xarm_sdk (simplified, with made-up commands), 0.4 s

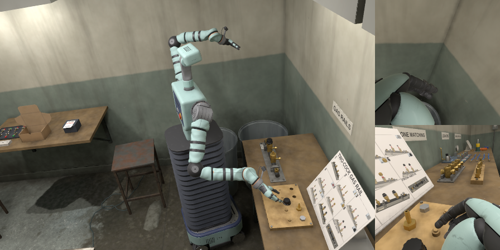R 272 -631 51, 76 -16 -63, -21 -98 0, 33, tips 13 8 105, 13 70 105, 5 36 63. L 425 236 598, 65 -54 -53, -41 -84 36, 81, tips 13 10 103, 18 -89 104, 3 -89 105. Base. Camera -292 -1665 1287, 12 84 -53, 96 -24 -16
right.set_servo_cartesian([271.7, -631.1, 50.5, -179.9, -51.0, -12.2])
right.set_gripper_position(344)
right.move_thumb(12.8, 8.1, 104.5)
right.move_index(12.9, 70.3, 105.4)
right.move_middle(5.2, 36.2, 62.6)
left.set_servo_cartesian([425.2, 236.3, 597.9, 146.0, -50.2, 1.4])
left.set_gripper_position(850)
left.move_thumb(12.7, 10.3, 103.3)
left.move_index(17.8, -89.0, 104.3)
left.move_middle(3.4, -89.5, 105.3)
base.move(0.0, 0.0, 0.0)

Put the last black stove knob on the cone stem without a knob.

right.set_servo_cartesian([273.1, -632.2, 45.9, -180.3, -50.6, -12.4])
right.set_gripper_position(350)
right.move_index(12.9, 69.8, 105.4)
right.move_middle(5.2, 36.3, 61.9)
left.set_servo_cartesian([425.2, 236.8, 597.8, 146.0, -50.2, 1.4])
